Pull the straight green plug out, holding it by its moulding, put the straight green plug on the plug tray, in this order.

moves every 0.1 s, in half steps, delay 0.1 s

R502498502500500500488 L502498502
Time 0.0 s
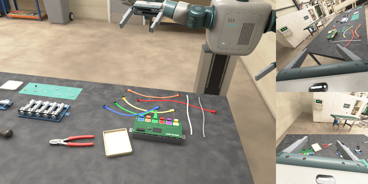C534 R500569474464531412408502538128e488562609 L644612445418527449457530585128e784595486

R505510495502498500500
R509532479504496499477
R517562462508494497500
R525590447512492497488
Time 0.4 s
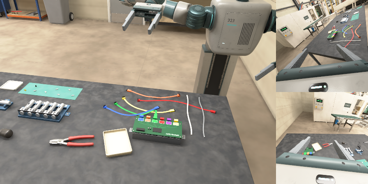C534 R501571472465532412407502537104e488562607 L644612445418527450457530585128e784595486

R532606439514490498500
R538614440517490496488
R543616445517490496500
R549616450517490496488
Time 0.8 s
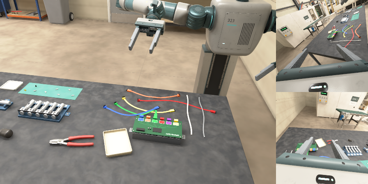C534 R505588462471540413405501532080e483566594 L644612445418528449457530585128e784595486

R554616456514488498500
R559616461515488496488
R557616463517490496500
R553616458517490496488
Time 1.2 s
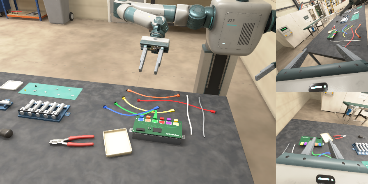C534 R514609453477549416403500526056e480574579 L644612445418528450457530585128e784595486

R546618451517490496500
R539616444517488496488
R529608443514490498500e508562422
R521594446510492497500
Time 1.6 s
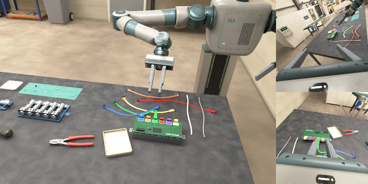C534 R523630445484558420402500520032e479586564 L644612445418528449457530585128e784595486

R512574455506494499500
R506556466
R503536476
R502522486
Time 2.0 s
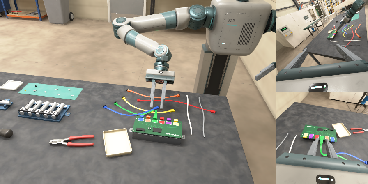C534 R525646435488562423401500515032e481594555 L644612445418528450457530585128e784595486

R499512492
hold
hold
hold
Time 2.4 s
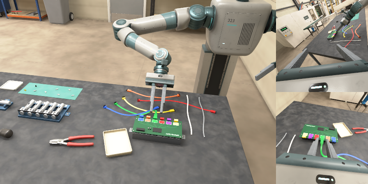C534 R525648434488562423401500515032e482596553 L644612445418527450457530585128e784595486

hold
hold
R502494502
R503494504
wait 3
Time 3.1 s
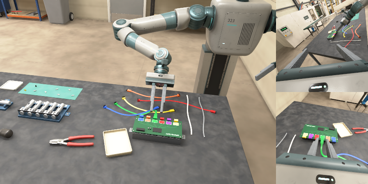C534 R525648434488562423401500515032e481596553 L644612445418527450457530585128e784595486

R499506494502500500496
R497514488502500500490
R496516485
R497512492
R498506498
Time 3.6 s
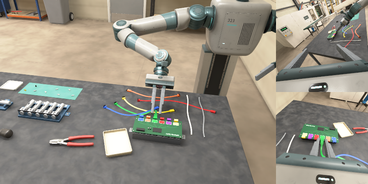C534 R525650432488563423401500515022e482597551 L644612445418528450457530585128e784595486

hold
hold
R502498500500502500478
hold
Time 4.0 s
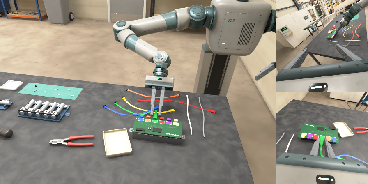C534 R524651432488563423401500515022e482597551 L644612445418527450457530585128e784595486

hold
hold
R502496502
R501496504
R503496508
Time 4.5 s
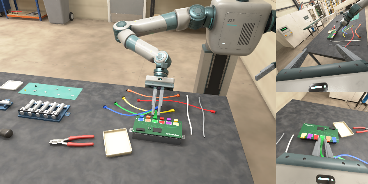C534 R524651432487563423401500516013e482598551 L644612445418528450457530585128e784595486

R503496512
R504496519
R505496525
R507494529
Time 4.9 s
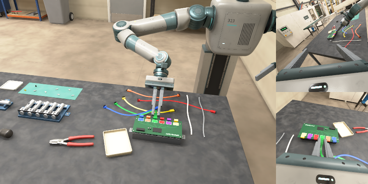C534 R524651432487562423401500516013e482597551 L644612445418528449457530585128e784595486

R507488529
R504482519500498500500
R503486508
hold
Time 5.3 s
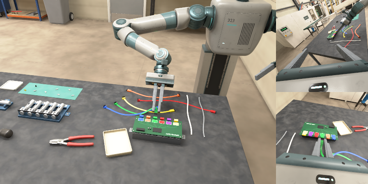C534 R525649436487563423401500516013e481595554 L644612445418527450457530585128e784595486

R502496502
hold
hold
R475492505500508500500
R446490510502516498500
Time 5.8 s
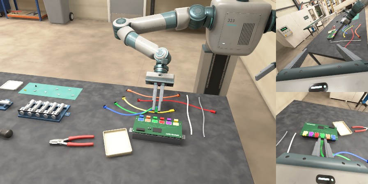C534 R525649436488563423401500515013e481595555 L644612445418527450457530585128e784595486

R408488515504526499500
R383490516504532497500
R373494499506536497500
R376500473506538499500
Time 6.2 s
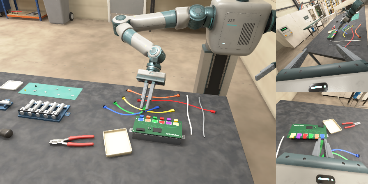C534 R509647438477565427405501531013e480591559 L644612445418527450457530585128e784595486

R397506437506538499500
R418510409504538499500
R437516391504538499500e536560371
R447522391504536499500e545554364
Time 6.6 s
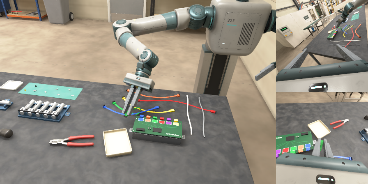C534 R491649427463568437414501551013e482595551 L644612445418528449457530585128e784595486

R457530404504532500500
R467534423504526500500
R478536451502518500500
R488532470500512500500
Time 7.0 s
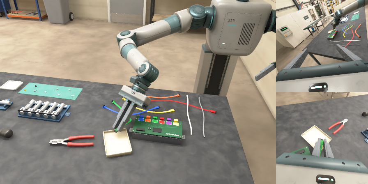C534 R483654412454570446424500565013e489604530 L644612445418528450457530585128e784595486

R496526487
R501518494
R502508498
hold
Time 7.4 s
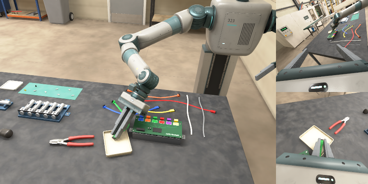C534 R482660408451570448428500569013e492607525 L644612445418527449457530585128e784595486

hold
hold
hold
R502498502500500500521
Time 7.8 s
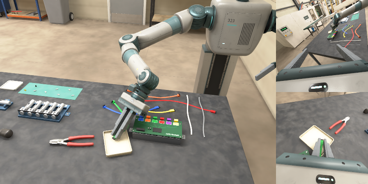C534 R482660407451570448428500569013e493607525 L644612445418527449457530585128e784595486

hold
hold
hold
hold
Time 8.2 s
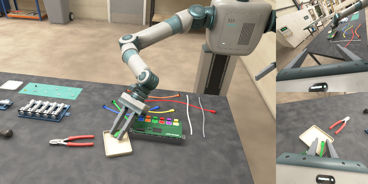C534 R482660407451570448428500569034e493607525 L644612445418528450457530585128e784595486

R502486502
R503472504500500502516
R509444509
R518418518500500500540
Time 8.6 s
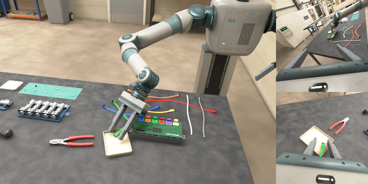C534 R482658408451570448428500569050e492607525 L644612445418528450457530585128e784595486

R527402527500500500540
R534402536500500500540
R534416536500500500538
R528434532
